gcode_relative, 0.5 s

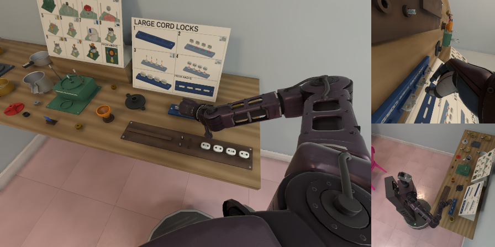R 525 -208 48, 70 -39 -59, 51 86 3, 6, tips 12 26 105, 13 52 105, 6 37 62, -8 34 55, -18 33 50. Base. Head -22 54. Camera 118 -30 551, 54 -22 -81, -38 -93 0

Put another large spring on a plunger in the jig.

G91 G1 X-44.6 Y29.1 Z14.5 A-0.4 B1.3 C11.4 S5.7
